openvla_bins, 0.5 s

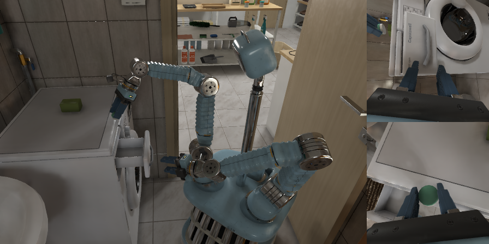R -294 -39 1094, -50 84 23, -51 -50 70, 39. L -69 173 1030, -82 -1 58, 27 88 39, 40. Camera 1469, 0 -83 -55

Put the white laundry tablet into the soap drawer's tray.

175 187 90 141 125 99 80 128 128 128 128 128 128 108
